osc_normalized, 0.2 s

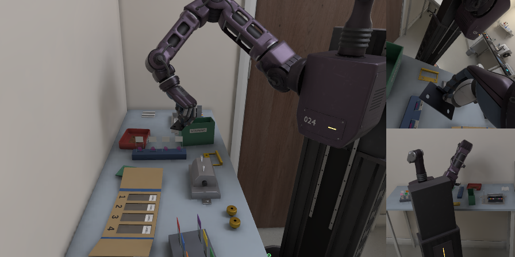R 333 -323 148, 3 -6 -100, -52 85 -7, 2, tips 13 30 104, 20 44 105, 6 45 106, -9 36 47, -18 35 43. Base. Camera 794 310 476, -56 -72 -41, -79 61 3

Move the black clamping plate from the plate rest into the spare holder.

[0.000, 0.000, 0.000, 0.000, 0.000, 0.000, 1.00, 0.000, 0.000, 0.000, 0.000, 0.000, 0.000, 0.000, 0.000, 0.000, 0.000, 0.000, 0.000, 0.000, 0.000, 0.000, -0.149, 0.107, 0.174]
